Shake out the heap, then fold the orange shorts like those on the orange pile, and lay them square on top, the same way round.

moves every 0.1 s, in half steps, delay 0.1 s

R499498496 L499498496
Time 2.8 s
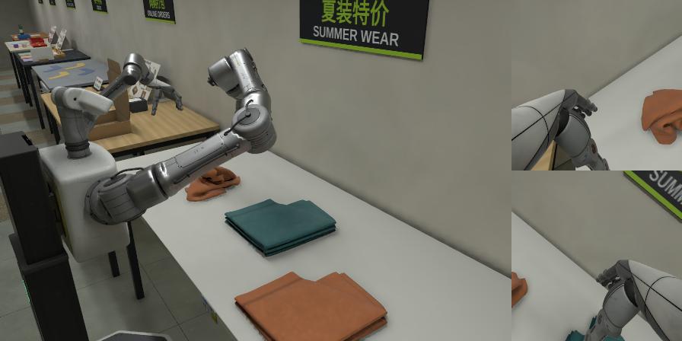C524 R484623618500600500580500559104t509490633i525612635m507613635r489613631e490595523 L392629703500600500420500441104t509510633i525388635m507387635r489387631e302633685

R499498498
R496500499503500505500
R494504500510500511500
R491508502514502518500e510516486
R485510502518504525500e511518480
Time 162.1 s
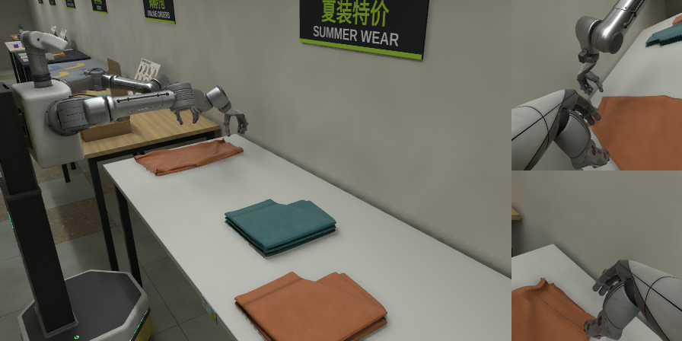C524 R458676761495600502574503567053t513516634i524585635m506586636r488586632e416605658 L403664774510599489401511506053t513484634i525414635m507415636r488414631e287612796

R504508491501492502500 L573504514502472509500e581504473
R506506491501492502500 L573514514500474508500
R507506489501494504500 L575524515500476508500
R504506491499492504500 L577534513500476508500
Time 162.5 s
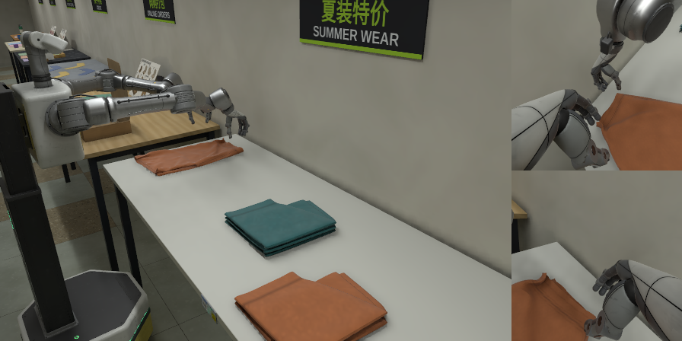C524 R460678759492600501570504571053t513516634i524585635m506586636r488586632e416607657 L418666778505599490401504487053t513484634i525414635m507415636r488414631e304613790

R506506491500492502500 L579542514500476508500
R504506491501492502500 L581546514500476508500
R505506489501492502500 L581550514500474508500
R505506489500494502500 L576548511502476509500
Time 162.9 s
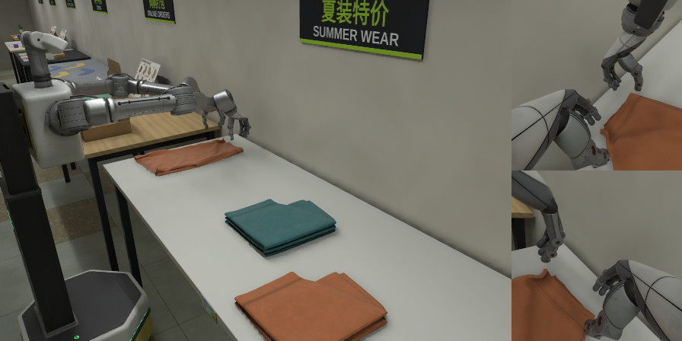C524 R461680758490600501566506575053t513516634i524585635m506586636r488586632e417608657 L433674781500599489404497473053t513484634i525414635m507415636r488414631e319617781

R502502492500496502500 L548530504503486505500
hold
R494496499
hold
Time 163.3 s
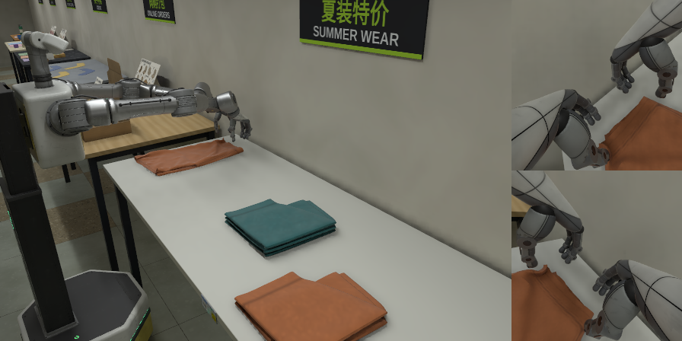C524 R463681757489599501563507577053t513516634i524585635m506586636r488586632e417609657 L444681783496599489408492462053t513484634i525414635m507415636r488414631e333620768

hold
hold
R499498498 L498500500
R498498500 L496500501
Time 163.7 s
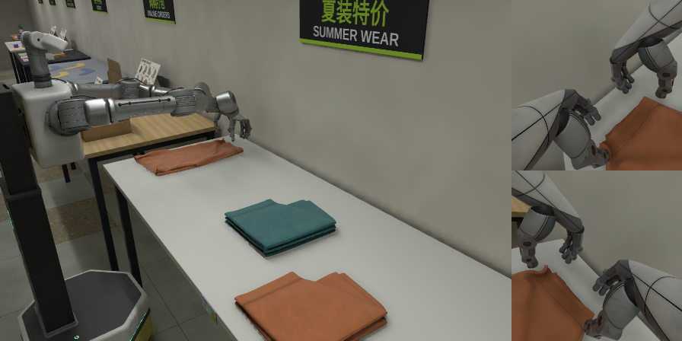C524 R462681757489599500563507577053t513516634i524585635m506586636r488586632e417609657 L444681783497599489408493462053t513484634i525414635m507415636r488414631e333620769

hold
hold
hold
hold
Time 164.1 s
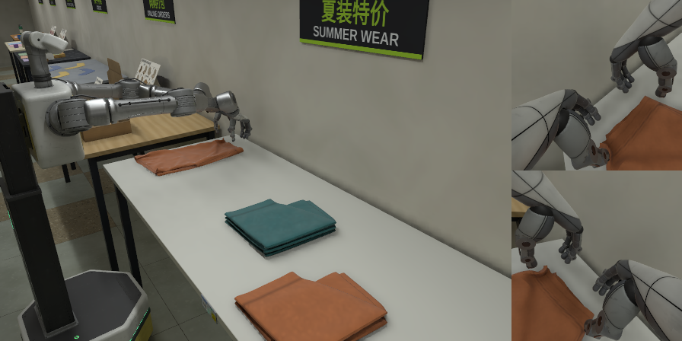C524 R463681758489599500564507577053t513516634i524585635m506586636r488586632e416610657 L444681783497599489408493462053t513484634i525414635m507415636r488414631e333620769

R496510499 L501510494
R498524500 L504522493
R500530500 L506530491
R500530500e482524529 L506530493
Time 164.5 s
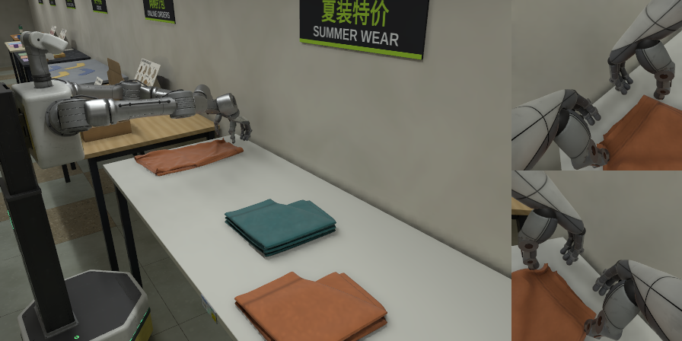C524 R463685758489599500563507577053t513516634i524585635m506586636r488586632e415612658 L445685783497599489408493462053t513484634i525414635m507415636r488414631e334622767

R498528501 L502528490
R496526499 L500526494
R495528497 L500528494
R497530497 L500530494
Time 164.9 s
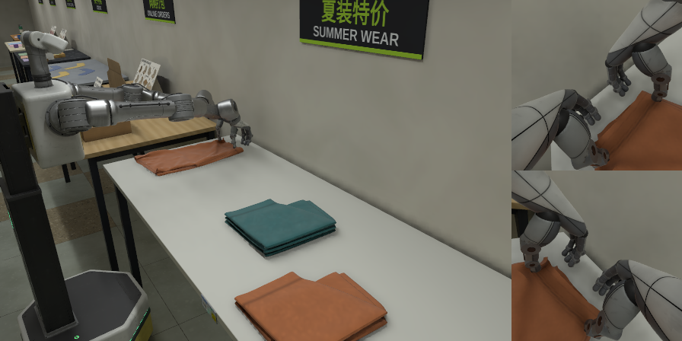C524 R463691759489599500563507577053t513516634i524585635m506586636r488586632e413615661 L446691782497599489408493462053t513484634i525414635m507415636r488414631e336625763

R497530495 L498530493
R497526495 L497528495
R495516497 L497516497
hold
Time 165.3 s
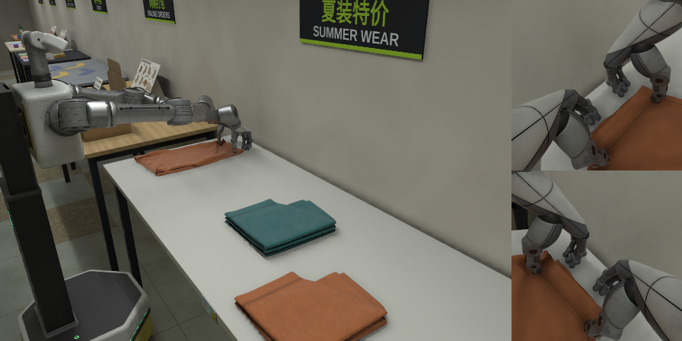C524 R463697759489599501563507577053t513516634i524585635m506585635r488586632e411620663 L447697781497599489408493462053t513484634i525414635m507416635r488414631e338629759

hold
Lm500499501
Rt500502500i500499500m500499500r500498500 Lt501497500i500502500m500501501r500502500
R493506494t501505500i500496500m500496500r500495500 L493504496t501494500i500505500m500504501r500505500
R492506492r500495500 L491504496i500505500r500505500
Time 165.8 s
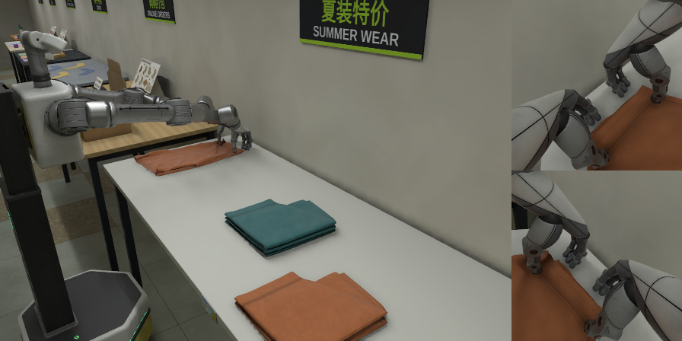C524 R463697759489599501564506577053t513516634i524585635m506585635r489585632e411621664 L447697781498599490408494462051t513483634i525415635m506416635r489415632e339629758

R492504492500500500500t501505500i500496500m500496501r500495500 L489504493500498500500t501495500i500505500m500505500r500505500e497498505
R492504492i500496500m500496501r500494500 L489504493t501496500i500505500m500505500r500505500
R492504492500500498500t501504500i500496500m500496500r500494500 L489504495500500500500t501496500i500505500m500505500r500505500
R491506494t501504500i500496500m500496500r500494500 L489504495t501496500i500505500m500504500r500505500
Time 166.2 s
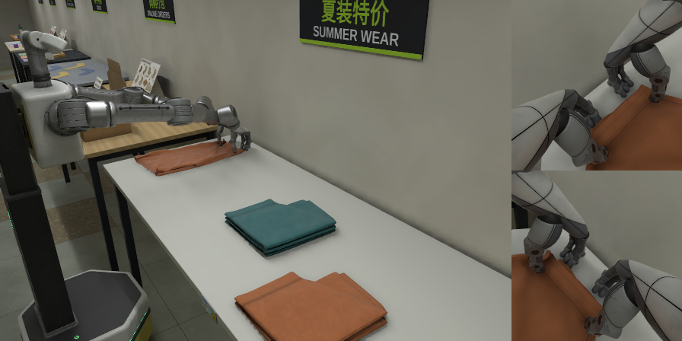C524 R463697758490599501564506577043t514520634i524579635m506580635r489577632e412620662 L446697781498600491408495462040t514478634i525422636m507422635r489422632e337629761

R491504494t501504500i500496500m500496500r500494500 Lt501496500i500505500m500504500r500505500
R491504494502500500500i500496500m500496500r500494500 L493504494500500498500t501496500i500505500m500504500r500505500
R493506494502500499500t501503500i500496500m500496500r500494500 L493504494i500505500m500504500r500506500
R493506494t501503500i500496500m500496500r500494500 L491504494500500498500t501496500i500506500m500504500r500506500
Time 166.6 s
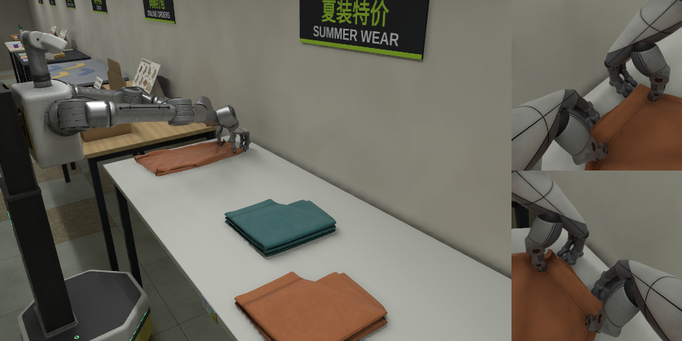C524 R462697757491600501564505577034t514524634i524574635m506575635r489570632e414620660 L445697780498600491408495462030t515474634i525429636m507427635r489428632e335629763

R493506494t500503500i500496500m500496500r500494500 L491504496t501496500i500506500m500504500r500506500
R491506494502500499500t500503500i500496500m500496500r500494500 L493504496500500498500t501496500i500506499m500504500r500506500
R491506494t500503500i500496500m500496500r500494499 L493504496t501496500i500506499m500504500r500506500
R493506494t500503501i500495500m500496500r500493499 L493504494500500498500t501496500i500505500m500504500r500506500
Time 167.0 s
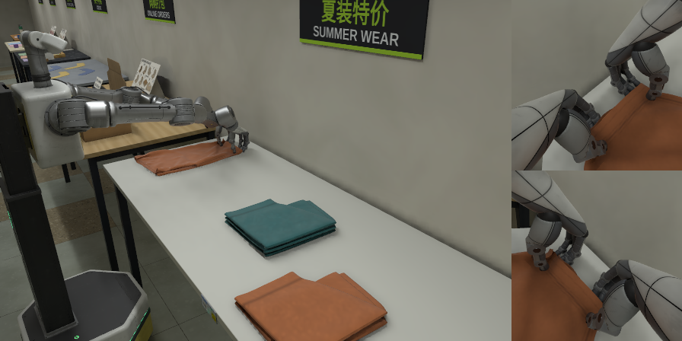C524 R461697757492600502564504577027t515527634i524570635m506570635r489563632e415619658 L444697780499600492408496462020t515470634i525436635m507431635r489436632e334629765

R493506494t500503501i500495500m500496500r500494499 L493506494t501496500i500504500m500505500r500506500
R493506494500500498500t501504500i500495500m500495500r500494500 L493506496500500498500t501496500i500505500m500505500r500506500
R493508494t501506500i500495500m500495500r500494500 L493506496t501495500i500506500m500505500r500506499
R491508494502500499500t501506500i500494500m500495500r500494500 L493506496500500498500t501495500i500507499m500505500r500506499
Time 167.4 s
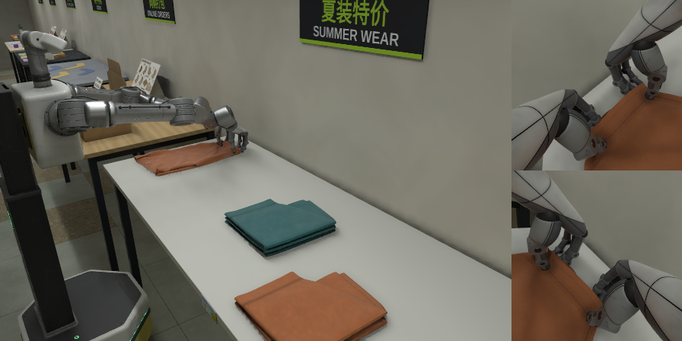C524 R461697756493600502563503577019t515530634i525564636m506566636r488557632e416618656 L443697779500600492408497462012t516466634i525439636m507437635r489443632e332629766

Rt500503500i500494500m500494500 L493506496t501495500i499508499m500505500
R493510494t500500499i500493500m500494500r500497499 L493508496500500498500t500499500i499508498m500506500
Rt500499500i500493499m500493499 L493508496m500507499
Ri500492498m500493499 Li499503499m500507499
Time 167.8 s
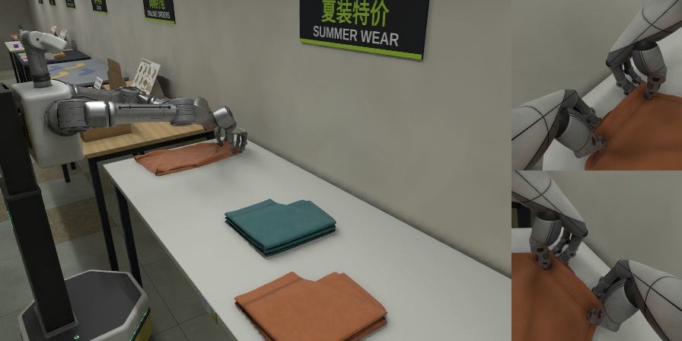C524 R460697755493600503563502577010t516533634i525558636m506560637r488552631e417618655 L443697779501600493407499462006t516465635i526444636m507442637r489448631e330630768

R497508497i500493498m500493499 Lt500497500
Rm500492499 Lt502484496i497510497m499505497
Rt501510498i498494498m500495497 Lt503470489i495518493m499509495
Rt503524493i496487495m499492495 L496508499t505461482i494523489m499513493
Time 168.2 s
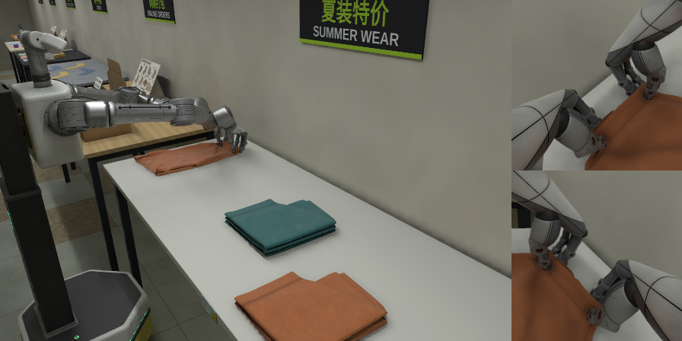C524 R460697755493600503563502577007t515532634i526554636m507556637r488551631e417618655 L442697779501600493407499462004t516464635i525444636m507444636r489448631e330630768

Rt504536486i494480491m499488493 Lt505462482i494523489
Rt505537484i494479490m499487493 Lt505463482
Rt505537484i494480490m498486493 Lt505463482
Rt505537483i494479489 Lt505463482i493523488
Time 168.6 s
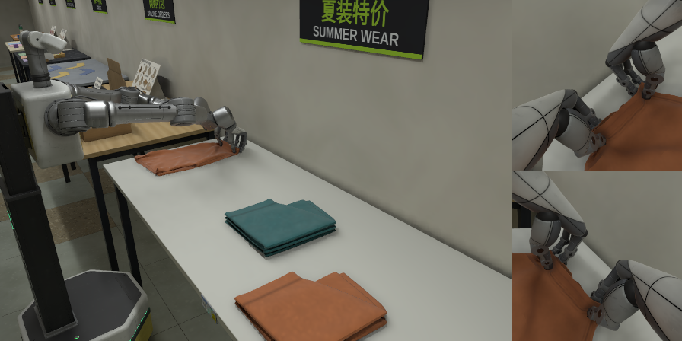C524 R460697755493600503563502577002t516535634i524552635m508555636r488551631e417618655 L442697779501600493408499462001t517462634i526445636m509444636r489448631e330630768

Rt505537484m499486493 Lt505463483m497514493
Rt505537483i494479489 Lt505463483
R499506498t505537483 L496504499t505463483
R497490495t504537483 L494488499t505463483i492523489
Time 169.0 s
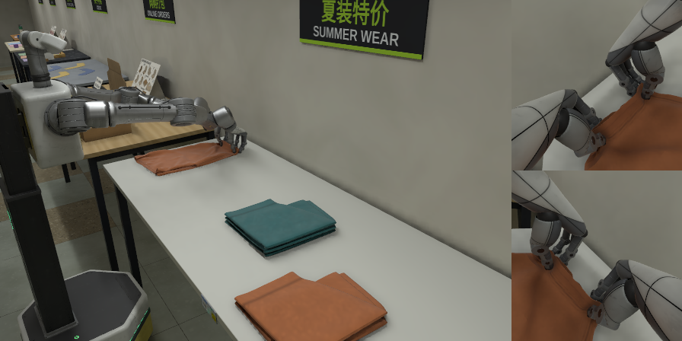C524 R460697755493600503563502577001t516536634i525553635m502554636r488549630e417618655 L442697779501600493408499462001t517461634i527445636m510443637r489448631e330630768

R493468494t504536483e506474491 L493468496t505463483
R492452492500500498500t504536483 L491450494t505463482
R488444489t504536483 L485442492t505462482m495516492
R485446486502500499500t504536483 L482446489500500498500t505462482
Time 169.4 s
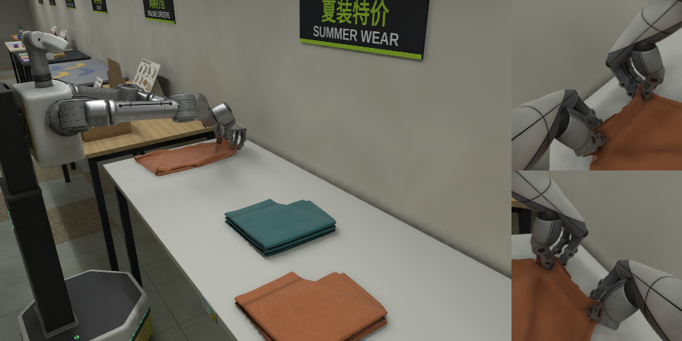C524 R459691755494600503563502577000t516537634i525553635m502554636r488549630e419613652 L442690778502600493408499462001t517461634i527446636m510443637r489448631e328627771

R481450485502500499500t504536483 L480452489500500498500t505462482
R480452482502500499500t504536483 L479452486500500498500t505461482
R478452480502500499500t504536483 L475452483500500498500t505461482e482476520
R475452477502500499500t504536483 L472454480500500498500t505461482e482476520
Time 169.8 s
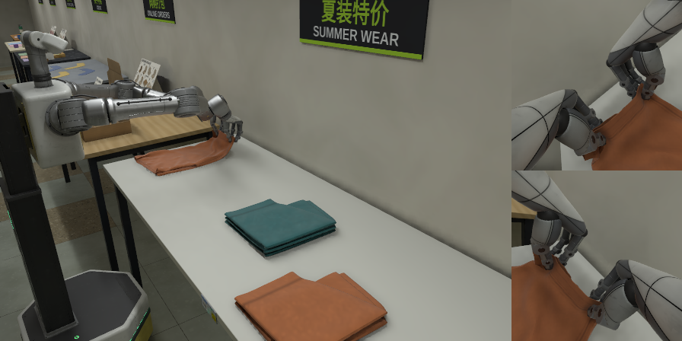C524 R455679752495600506564499577000t516537634i525553635m502554636r488549630e423605644 L437679775504600494408501461000t517461635i527445636m510443637r489448631e322621778

R471454476502500499500t504536483 L472454480501500496500t505461481e481480520
R471458476500500498500t504536483e506470475 L470458480t505461481
R471460476500500498500t504536484e506472477 L470460480500502498500t505461481
R471462476502500499500t504536484e506476475 L468464479500502498500t505461481
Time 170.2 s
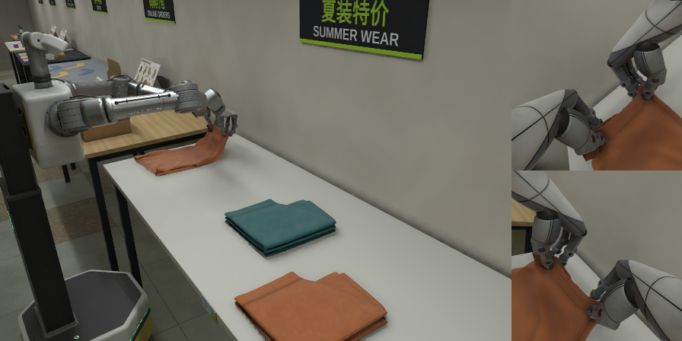C524 R449671747497600507564496577000t516537634i526553635m502554636r488549630e425599637 L432670771506600495408504462000t517461635i527445636m510443637r489448631e317617783

R471464476502500499500t504536483 L469464478500500498500t505461481
R468468473502500499500t504536483m503487493 L467470475500500498500t505461481
R468468473t504536483 L465468475500500498500t505461481
R464470472502500499500t504536484 L463470474500500498500t505461481
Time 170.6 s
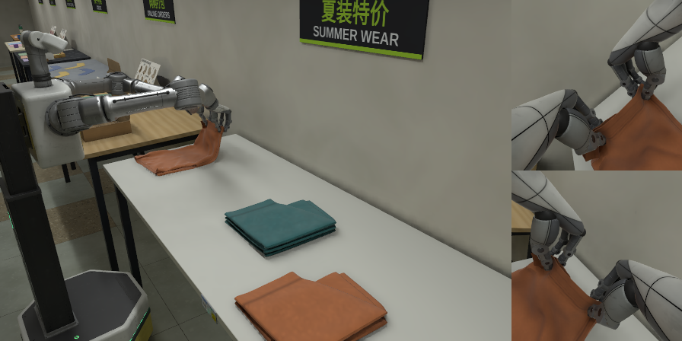C524 R443664743499600510564493577000t516537634i526553635m508554637r488551631e427595630 L425664766509600496408506462000t517461635i527445636m510443637r489448631e311614786

R464470472t505536483 L463470474501500496500t505461481
R462472472502500499500t505537483 L462472472t505461481
R460474471t505537483 L460474471500500498500t505461481
R459476467500500498500t505537483 L458476469500502498500t505461481
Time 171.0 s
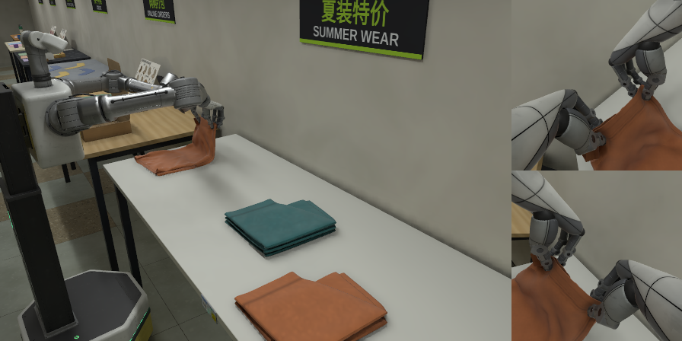C524 R436658738500599512564491576000t516538634i526553635m509555637r488551631e427593625 L418658761511599497408509461000t517461635i527445636m510443638r489448631e307613789

R458478469502498499500t505537483e500482477 L460478471500502498500t505461481
R472484480t505536483e499488487 L472486480500500498500t505461481e488490505
R490494491500500500500t505536483m496485492 Lt505461481e498492501
Rt505536483 Lt505461481
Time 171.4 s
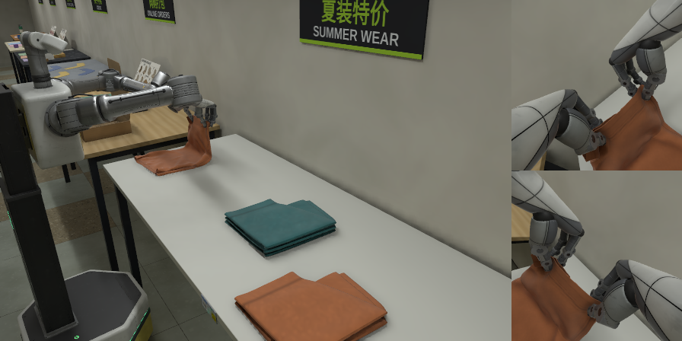C524 R429655733501599513563489577000t516538634i526553635m509555637r488551631e428590619 L412655757513599498408511461000t517461635i527445636m510443638r489448631e303612791

Rt505536483 L500500498t505461481
Rt505536483 Lt505461481
Rt505537483 Lt505461481
Rt505537483 Lt505461481
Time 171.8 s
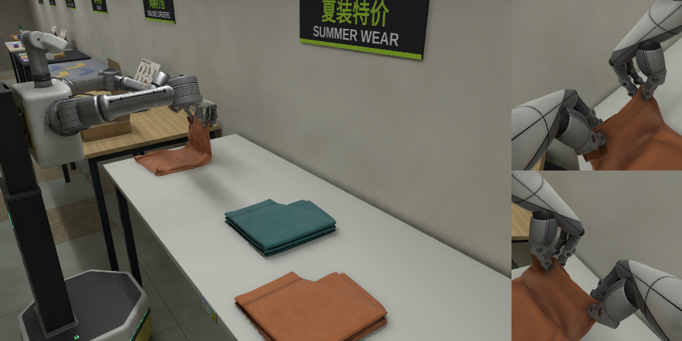C524 R430655733501599513564489576000t516538634i526553635m508555637r488551631e428590619 L412655757513599498408511462000t517461635i527445636m510443638r489448631e303611791

Rt505536483 Lt505461481 B496500500
Rt505536483 Lt505461481 B486500500
Rt505537483 Lt505461481 B471500500
Rt505537483 Lt505461481 B457500500
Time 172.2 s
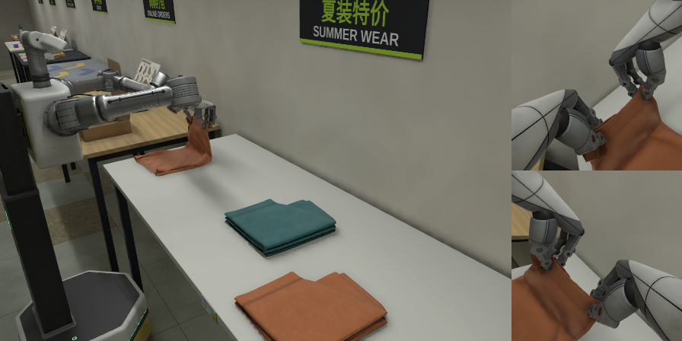C524 R428656731501599512564490576000t516538634i526553636m508555637r488551631e426590618 L410656755512599497408510462000t517461635i527445636m510443638r489448631e301611789

Rt505537483 Lt505461481 B447500500
Rt505537483 Lt505461481 B442500500
Rt505537483 Lt505461481 B441500500
Rt505537483 Lt505461481 B445500500
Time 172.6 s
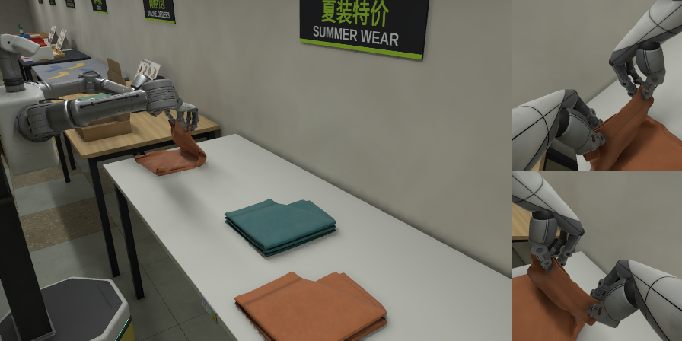C524 R405654715502599513564489576000t517538634i526554636m508555638r488551631e404590602 L388654739513599498408511462000t517461635i527445636m510443638r489448631e279611773

Rt505537482 Lt505461481 B453500500
Rt505537482 Lt505461481 B466500500
Rt505537482 L501500502t505461481 B481500500
Rt505537482 Lt505461481
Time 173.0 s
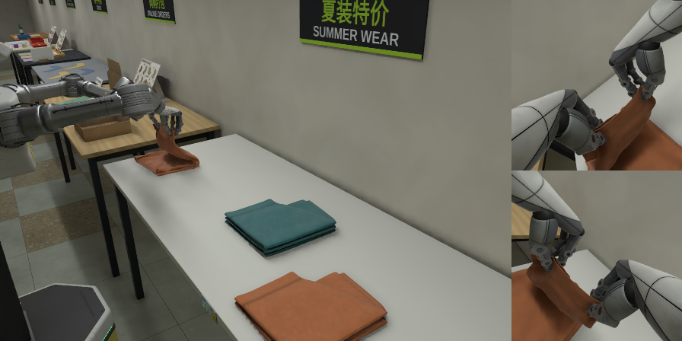C524 R393655706502599513564489576000t517538634i526554636m508555638r488551631e393590594 L376655730513599498408511462000t517461635i527445636m510443638r489448631e268611765

Rt505537482 Lt505461481
R500500500t505537482 Lt505461481
Rt505537482 Lt505461481
Rt505537482 Lt505461481
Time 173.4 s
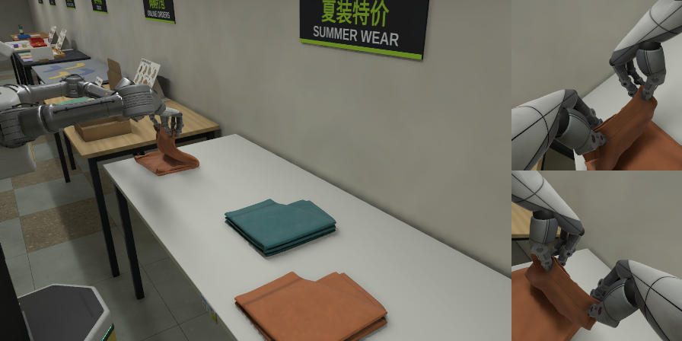C524 R394656707501599513564490576000t517538634i526554636m508555638r488551631e392590593 L377656731512599497408510462000t517461635i527445636m510443638r489448631e267611764

Rt505537482 Lt505461481
Rt505537482 Lt505461481
Rt505537482 Lt505461481
Rt505537482 Lt505461481
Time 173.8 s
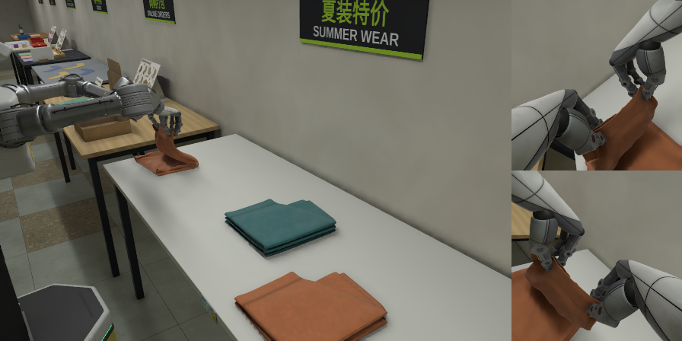C524 R394655706501599513564489576000t517538634i526554636m508555638r488551631e392590593 L376655730513599498408511462000t517461635i527445636m510443638r489448631e267611764

Rt505537482 Lt505461481
Rt505537482 Lt505461481
Rt505537482 Lt505461481
R495500497t505537482 L495500497t505461481
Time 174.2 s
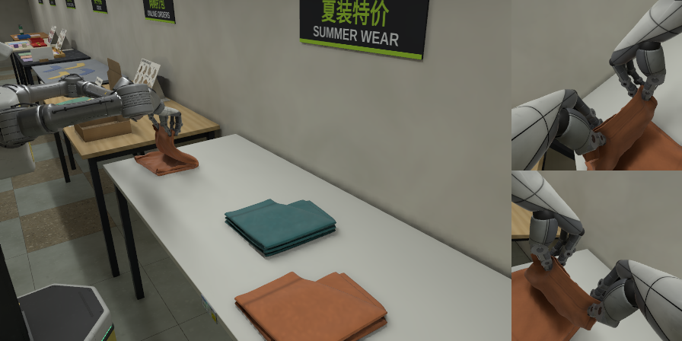C524 R394655706501599513564489576000t517538634i526554636m508555638r488551631e392590593 L376655730513599498408511462000t517461635i527445636m510443638r489448631e267611764

R481510487503500495500t505537482 L481508485503500497500t505461481
R465518475504500491500t505537482 L467516475508500494500t505461481
R458522471504500491500t505536482 L460522469508500492500t505462481
R460524471504500491500t505536482 L460526469508500492500t505462481
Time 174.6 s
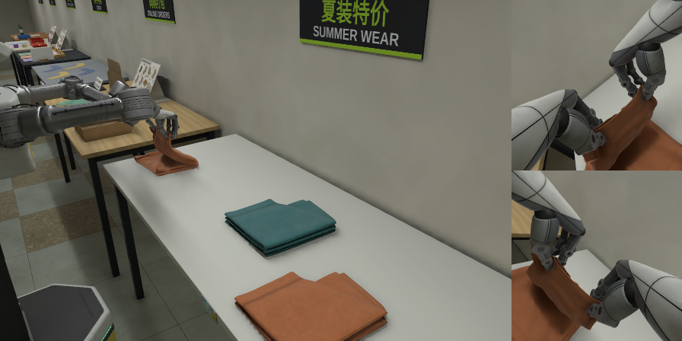C524 R389658703506599515563485576000t517538634i526554636m508555638r488551631e392593591 L372657727516599501409515462000t517461635i527445636m510443638r489448631e265613765

R462528472505500489500t505536482 L462528472508500492500t505462481
R461528474505500489500t505536483e504532493 L464528472508500492500t505462481
R463530474504498491500t505536483e501530496 L464528472508500494500t505462481
R463530474504498491500t505536483 L464530472508500494500t505462481
